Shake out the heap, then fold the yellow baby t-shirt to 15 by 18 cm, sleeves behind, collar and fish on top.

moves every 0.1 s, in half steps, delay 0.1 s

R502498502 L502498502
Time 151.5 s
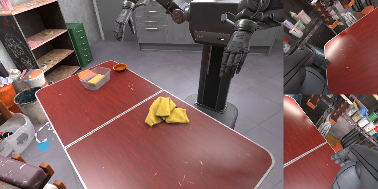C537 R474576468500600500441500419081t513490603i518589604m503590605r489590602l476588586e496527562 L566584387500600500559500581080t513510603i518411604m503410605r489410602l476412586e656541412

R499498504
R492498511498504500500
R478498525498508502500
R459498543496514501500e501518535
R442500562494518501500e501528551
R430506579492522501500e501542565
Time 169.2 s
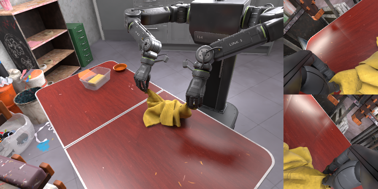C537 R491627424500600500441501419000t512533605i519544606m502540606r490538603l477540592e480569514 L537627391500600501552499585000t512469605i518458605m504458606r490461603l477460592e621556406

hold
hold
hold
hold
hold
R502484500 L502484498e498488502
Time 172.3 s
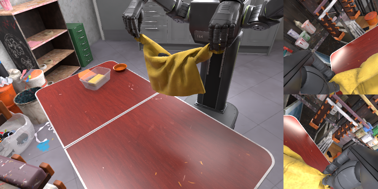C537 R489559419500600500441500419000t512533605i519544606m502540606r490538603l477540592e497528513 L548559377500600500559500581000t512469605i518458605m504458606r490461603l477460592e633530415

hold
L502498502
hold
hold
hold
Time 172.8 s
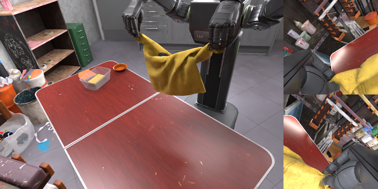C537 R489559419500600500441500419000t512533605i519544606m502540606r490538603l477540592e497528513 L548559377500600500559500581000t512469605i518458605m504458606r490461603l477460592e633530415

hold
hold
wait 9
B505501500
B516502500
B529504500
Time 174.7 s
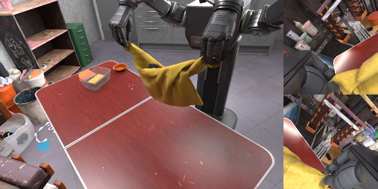C537 R479560399500600500441500419000t512533605i519544606m502540606r490538603l477540592e489528496 L537560357501600500559499581000t512469605i518458605m504458606r490461603l477460592e624530398

hold
hold
hold
hold
hold
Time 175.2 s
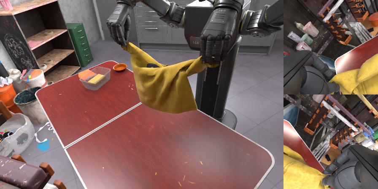C537 R478558399499600500441499420000t512533605i519544606m502540606r490538603l477540592e486528492 L537558356500600500559500581000t512469605i518458605m504458606r490461603l477460592e622530394

hold
hold
hold
hold
hold
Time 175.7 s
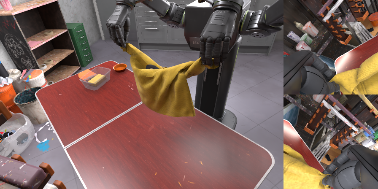C537 R478559398500600500441500420000t512533605i519544606m502540606r490538603l477540592e486528492 L536559355500600500559500581000t512469605i518458605m504458606r490461603l477460592e622530394

hold
hold
hold
hold
hold
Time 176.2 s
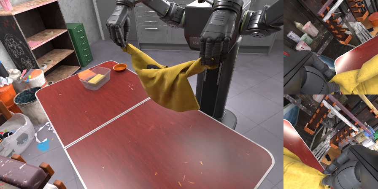C537 R478559398500600500441500420000t512533605i519544606m502540606r490538603l477540592e486528492 L536559355500600500559500581000t512469605i518458605m504458606r490461603l477460592e622530394

hold
hold
hold
hold
hold
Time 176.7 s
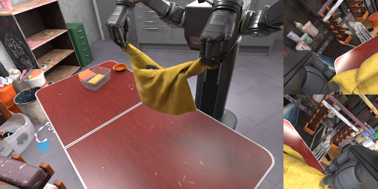C537 R478559398500600500441500420000t512533605i519544606m502540606r490538603l477540592e486528492 L536559355500600500559500581000t512469605i518458605m504458606r490461603l477460592e622530394

hold
hold
hold
hold
hold
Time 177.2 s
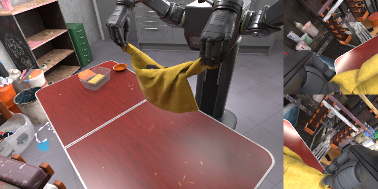C537 R478559398500600500441500420000t512533605i519544606m502540606r490538603l477540592e486528492 L536559355500600500559500581000t512469605i518458605m504458606r490461603l477460592e622530394

R496470499 L501470496e486484512
R488460496e520484489 L499460490e482480516
R482540495e497506495 L500538486e498504498
R482620497 L502618484e513532478
R486558498 L502558488e506520487
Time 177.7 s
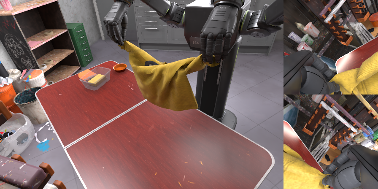C537 R476559397499600500441500420000t512533605i519544606m502540606r490538603l477540592e488526491 L536559354500600500559500581000t512469605i518458605m504458606r490461603l477460592e621528395

R492452499 L501450492e484490510
R497472504 L504472499500500502500e495496503
R501556510 L509556505e510518487
R499528508 L508526501e505510493
R496440501 L501440496e484486512
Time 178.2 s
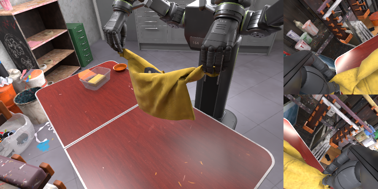C537 R474566398499600500440499420000t512533605i519544606m502540606r490538603l477540592e486528492 L537566352500600499559500581000t512469605i518458605m504458606r490461603l477460592e622530394

R500462502 L500462500e491492505
R505550507 L503550507e506518489
R502576502 L501576504e509526483
R495536493 L495536493e495514491
R495490493 L495492493
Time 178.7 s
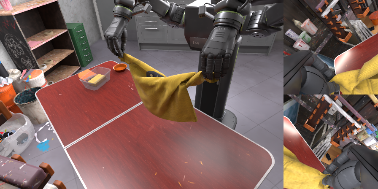C537 R474568397499600500441500420000t512533605i519544606m502540606r490538603l477540592e485530492 L536568351500600500559500581000t512469605i518458605m504458606r490461603l477460592e623532393

L500478500
hold
hold
hold
R500498500
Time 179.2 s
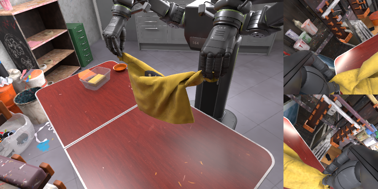C537 R473566397500600500441500420000t512533605i519544606m502540606r490538603l477540592e485530491 L536566351500600500559500581000t512469605i518458605m504458606r490461603l477460592e622531393

hold
hold
hold
hold
hold
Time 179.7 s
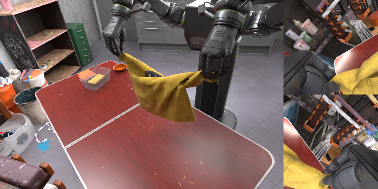C537 R473566396500600500441500420000t512533605i519544606m502540606r490538603l477540592e485530491 L536566351500600500559500581000t512469605i518458605m504458606r490461603l477460592e622531393

hold
hold
hold
hold
hold
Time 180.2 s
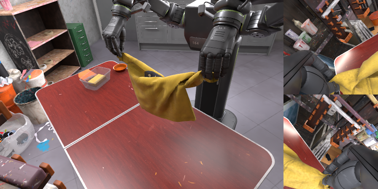C537 R473566396500600500441500420000t512533605i519544606m502540606r490538603l477540592e485530491 L536566351500600500559500581000t512469605i518458605m504458606r490461603l477460592e622532393

hold
hold
hold
hold
hold
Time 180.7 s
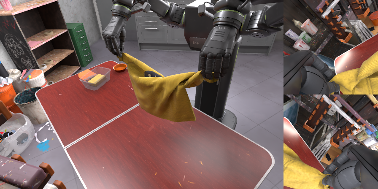C537 R473566396500600500441500420000t512533605i519544606m502540606r490538603l477540592e485530491 L536566351500600500559500581000t512469605i518458605m504458606r490461603l477460592e622532393

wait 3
R493510493 L493510493
R484522484 L484522484
R477536474 L475536474
R472544470 L472544470
R470550469 L470550469
R472554472 L472554472
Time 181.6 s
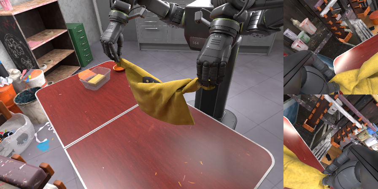C537 R470571393500600500441500420000t512533605i519544606m502540606r490538603l477540592e485532488 L533571347500600500559500581000t512469605i518458605m504458606r490461603l477460592e618534392

R473558474498498500500 L473556474
R475562476 L475560476
R477564478 L477564478e467530491
R480564483 L480566483
R484566488 L486566488
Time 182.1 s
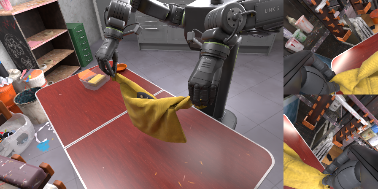C537 R465582388500600500441500419000t512533605i519544606m502540606r490538603l477540592e483539483 L527582342500600500559500581000t512469605i518458605m504458606r490461603l477460592e612540389

R489566492500500500500 L489566492
R494566497 L494566497
R501566504e493522495 L501566504
R512566518e489514506 L512566518
R522564531e485506518 L522564531
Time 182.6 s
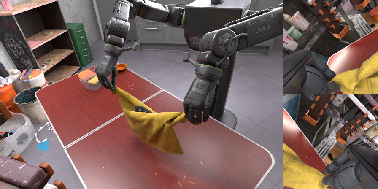C537 R462595386500600500441500419000t512533605i519544606m502540606r490538603l477540592e481545481 L525595340500600500559500581000t512469605i518458605m504458606r490461603l477460592e609545387

R534562547e479506531 L534562545
R542562559e472514540 L542560557e548512487
R547560565e469516546 L549558566
R550556570e473512545 L550556570
R551552568 L548552570
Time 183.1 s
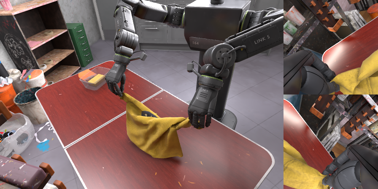C537 R468607394500600500441500419000t512533605i519544606m502540606r490538603l477540592e477546487 L531607348500600499559501581000t512469605i518458605m504458606r490461603l477460592e617547385

R549548568 L549550568
R545544563e479518535 L545544565e542520492
R544540561e477526533 L544540561e542530490
R540536556 L542538559
R541534554 L540534556
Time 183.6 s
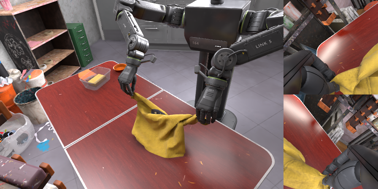C537 R477617406500600500441500419000t512533605i519544606m502540606r490538603l477540592e473549495 L540617360500600499559501581000t512469605i518458605m504458606r490461603l477460592e626549384

R539530552 L539530552
R537528552 L537528550
R533524549 L534524547
R532522545 L532522545
R528518541 L528518541
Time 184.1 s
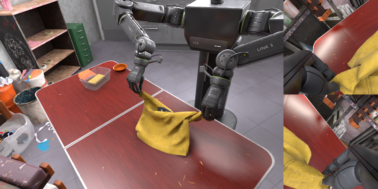C537 R485623416500600500441500419000t512533605i519544606m502540606r490538603l477540592e470552500 L547623370500600499559501581000t512469605i518458605m504458606r490461603l477460592e633553383

R525516534 L525514536
R519510525 L517508525
L510504514
L505502507
hold
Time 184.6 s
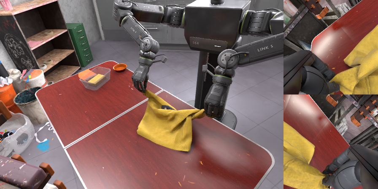C537 R489626422500600500441500419000t512533605i519544606m502540606r490538603l477540592e469554503 L551626376500600500559500581000t512469605i518458605m504458606r490461603l477460592e636555383

hold
hold
hold
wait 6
R500506500 L500506500
R498516500e501504492 L500516498e490502499
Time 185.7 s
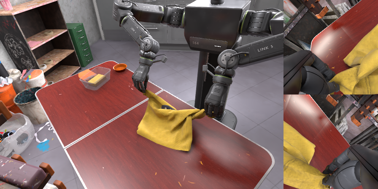C537 R489626422500600500441500419000t512533605i519544606m502540606r490538603l477540592e469554503 L551626376500600500559500581000t512469605i518458605m504458606r490461603l477460592e636555383

R496526497e500510488 L499526496
R495534495e500514484 L497534495
R493538491 L493538491e485528492
R490542486498502500500 L490542488e490544488
R486542482e497536481 L486542482
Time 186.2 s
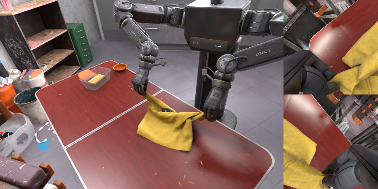C537 R488631421500600500441500419000t512533605i519544606m502540606r490538603l477540592e469555501 L551631375500600500559500581000t512469605i518458605m504458606r490461603l477460592e634556382

R485544480e494548483 L485544480
R483544477e497550479 L485544478
R483544477 L485544478500502500500
R486546482 L487544480
R488544484 L488546482
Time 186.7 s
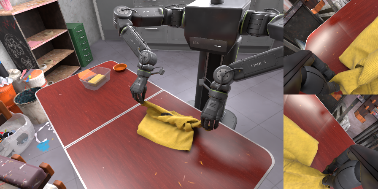C537 R485639417500600500441500420000t512533605i519544606m502540606r490538603l477540592e468563498 L548639371500600500559500581000t512469605i518458605m504458606r490461603l477460592e630563381

R490542486 L490544486
R492540489 L492542489
R493536491 L493536491
R495530493 L495528493
R499520496 L496520497
